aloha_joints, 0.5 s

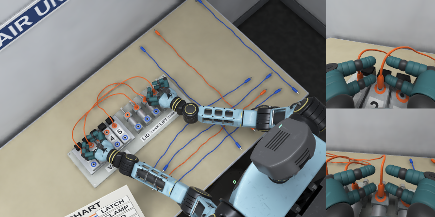R joints 17 3 -35 72 113 30 -7, 652 -72 89, 98 3 -17, 3 -100 0, 15, tips 19 -16 109, 19 15 109, -19 15 109, -19 -15 109. L joints 21 -12 19 65 17 -2 56, 700 275 90, 97 17 -17, 17 -98 0, 15, tips 19 16 109, 19 -15 109, -19 -15 109, -19 15 109. Torso joints 810. Base. Camera 126 345 1703, 24 -22 -94, -76 -65 -4
[0.362, -0.215, 0.327, 1.141, 0.289, -0.043, 0.970, 0.13, 0.019, 0.016, 0.109, 0.019, -0.015, 0.109, -0.019, -0.015, 0.109, -0.019, 0.015, 0.109, 0.304, 0.048, -0.607, 1.250, 1.969, 0.524, -0.117, 0.13, 0.019, -0.016, 0.109, 0.019, 0.015, 0.109, -0.019, 0.015, 0.109, -0.019, -0.015, 0.109, 0.810, 0.000, 0.000, 0.000]

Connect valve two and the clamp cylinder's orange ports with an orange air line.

[0.369, -0.219, 0.332, 1.137, 0.286, -0.043, 0.967, 0.00, 0.019, 0.006, 0.109, 0.019, -0.006, 0.109, -0.019, -0.013, 0.109, -0.019, 0.013, 0.109, 0.307, 0.049, -0.605, 1.250, 1.975, 0.523, -0.123, 0.00, 0.019, -0.007, 0.109, 0.019, 0.007, 0.109, -0.019, 0.013, 0.109, -0.019, -0.012, 0.109, 0.810, 0.000, 0.000, 0.000]
